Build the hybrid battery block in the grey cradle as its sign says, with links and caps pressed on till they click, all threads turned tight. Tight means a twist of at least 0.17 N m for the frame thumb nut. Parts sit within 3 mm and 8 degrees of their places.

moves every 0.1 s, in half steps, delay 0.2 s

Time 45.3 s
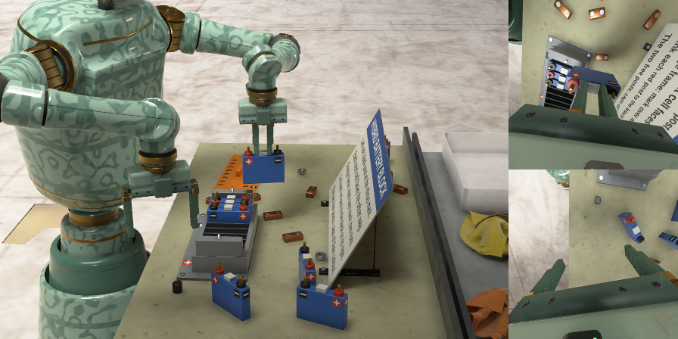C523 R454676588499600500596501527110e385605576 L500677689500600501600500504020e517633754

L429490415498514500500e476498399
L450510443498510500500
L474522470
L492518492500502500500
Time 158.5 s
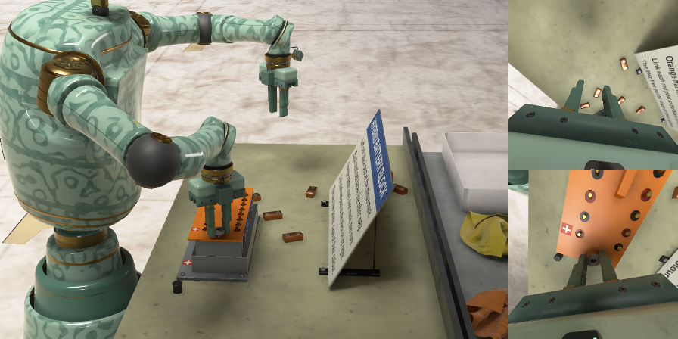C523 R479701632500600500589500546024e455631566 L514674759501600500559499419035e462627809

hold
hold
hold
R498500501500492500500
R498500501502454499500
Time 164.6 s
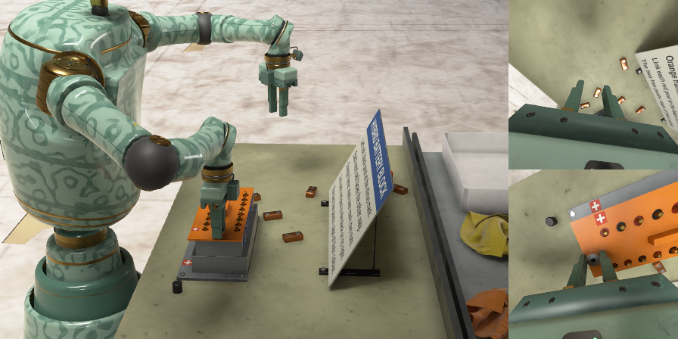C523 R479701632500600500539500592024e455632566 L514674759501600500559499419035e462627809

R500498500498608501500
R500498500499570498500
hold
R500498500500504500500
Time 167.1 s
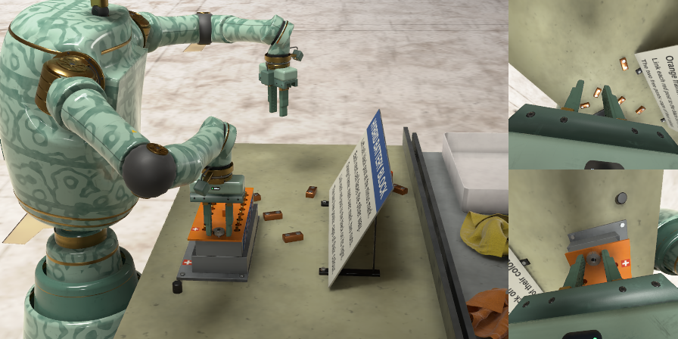C523 R479701632500600500400500491032e453637566 L514674759501600500559500419035e462627809

R497500499500392500500
R498500501500392500500
R500498500500392500500
R500498500500392500500
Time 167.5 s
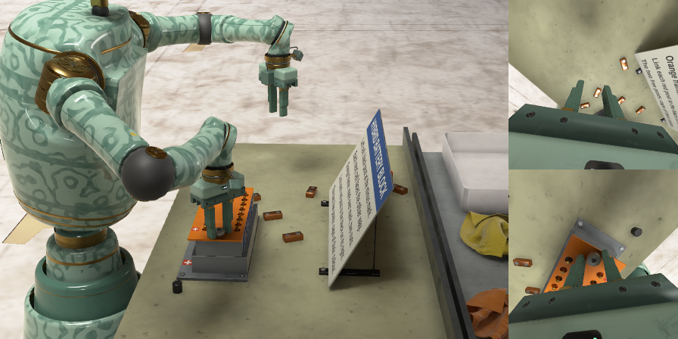C523 R479701632500600500435500424032e453638566 L514674759501600500559500419035e462627809

R500500500500394500500
R498500501500392500500
R500500500500392500500
R498498501500392500500
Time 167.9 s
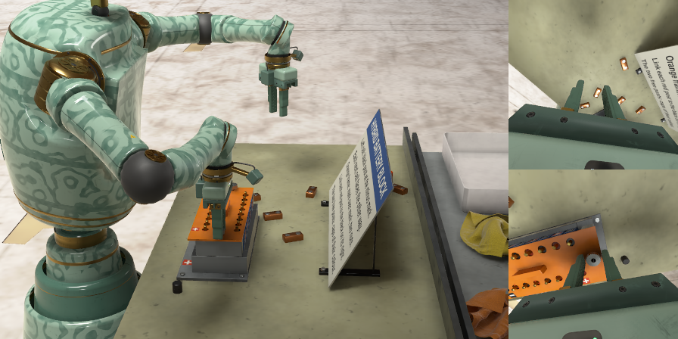C523 R479701632500600499508499400032e452640566 L514674759501600500559500419035e462627809

R498498501501392502500
R499500498501392502500
R500500500502392499500
R500500500502392499500
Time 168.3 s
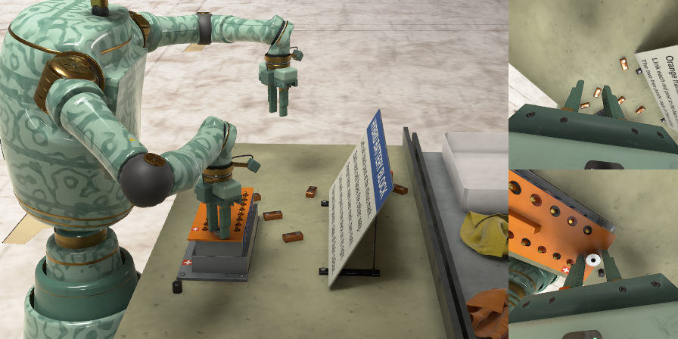C523 R479701632500600499576500435032e451641566 L514674759501600500559500419035e462627809

R498498501500400500485
R500498500500438500500
R502500499500486500500
R502500499500546500500
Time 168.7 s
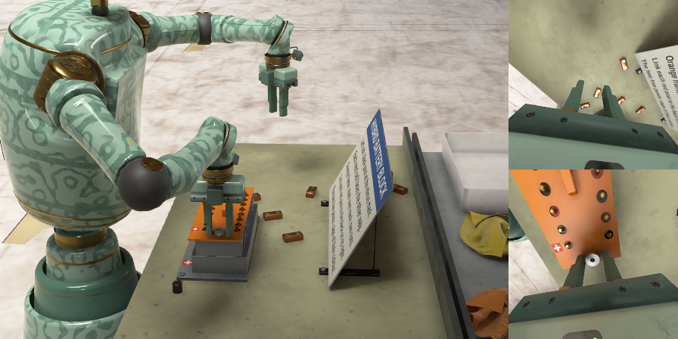C523 R479701632500600500600500502024e451643566 L514674759501600500559500419035e462627809

R502500499499590498500
R502500499499614498500
R502500499500618500500
R500500500499616498500
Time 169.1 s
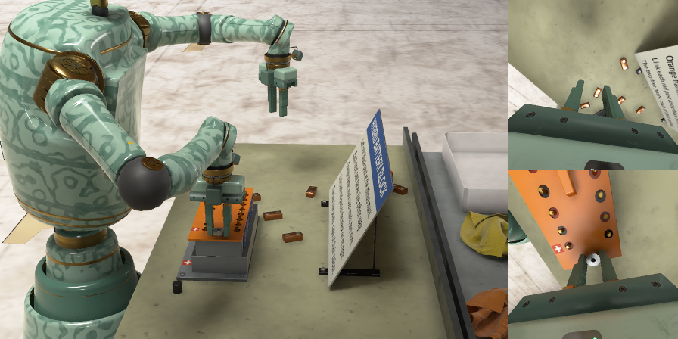C523 R479701632500600500593500464024e451641566 L514674759501600500559499419035e462627809

R500498500499618498500
R500498500500618500500
R500498500500616500500
R500498500500616500500
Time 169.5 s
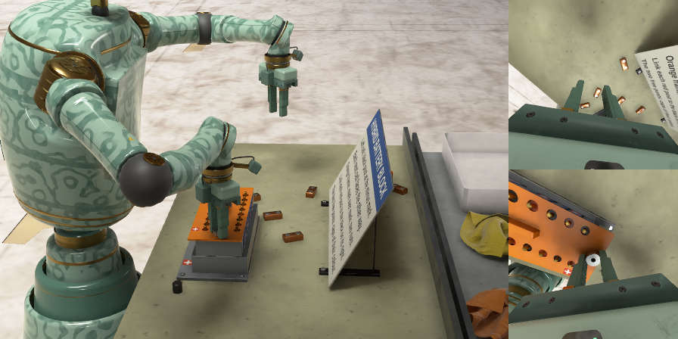C523 R479701632500600500535500406024e452640566 L514674759500600500559500419035e462627809

R500498500498616501500
R500498500498616501500e503498501
R500498500499616498500
R500498500499614498500
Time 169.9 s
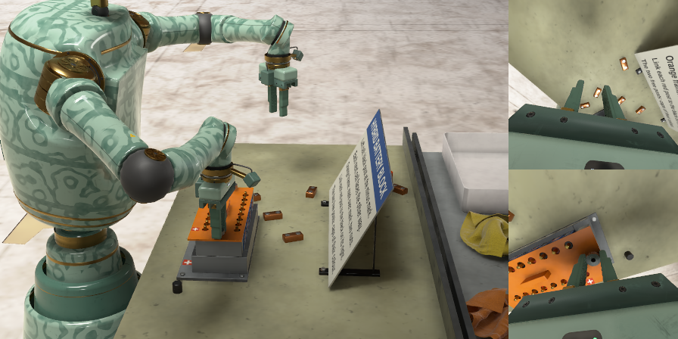C523 R479701632500600500454500411024e452638566 L514674759501600500559500419035e462627809

R500498500500614500500
R500498500500616500500
R500498500500616500500
R500498500500616500500
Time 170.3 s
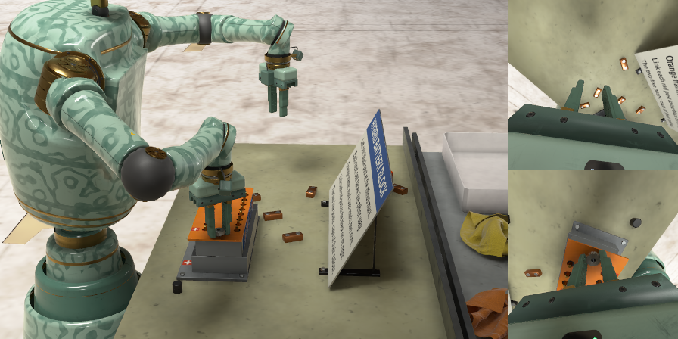C523 R479701632500600500403500474024e453637565 L514674759501600500559500419035e462627809

R500498500500614500500
R500498500500614500500
R500498500500616500500
R500498500500616500500
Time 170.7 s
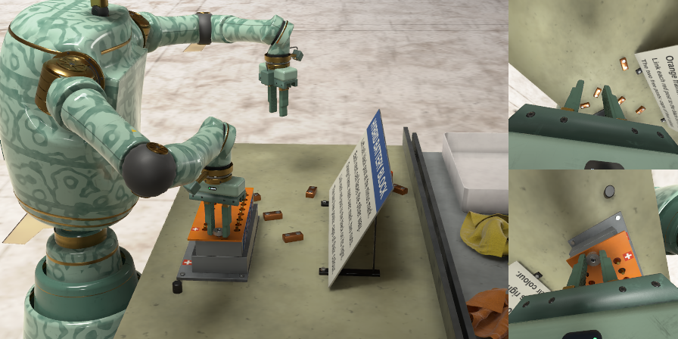C523 R479701632500600500416500554024e454635565 L514674759501600500559500419035e462627809

R500498500498616501500
R500498500498616501500
R502498499500616500500
R502498499499616498500
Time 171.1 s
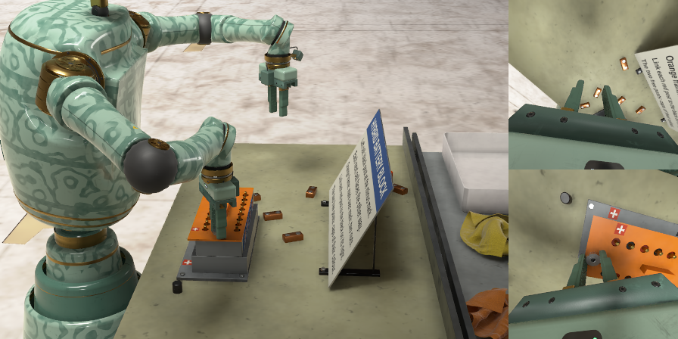C523 R479701632500600500484500599024e455633566 L514674759501600500559500419035e462627809

R502498499499614498500
R502498499499616498500
R502498499497608499500
R502498499497570499500
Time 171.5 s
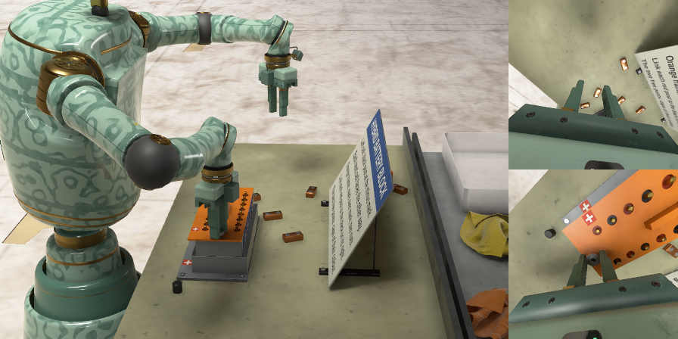C523 R479701632500600500562500578024e455631566 L514674759501600500559499419035e462627809

hold
R502498499500504500500
hold
hold
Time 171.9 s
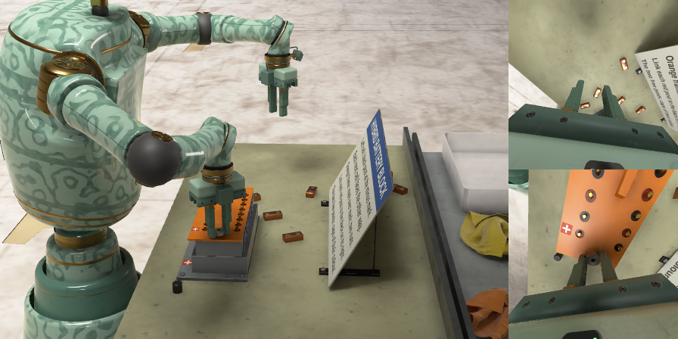C523 R479701632500600500589500546024e455631566 L514674759501600500559499419035e462627809

R500500500500500500500
hold
hold
hold
R500500500500500500500
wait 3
R500500500500498500510
R500498500500492500508
R500498500500480500500
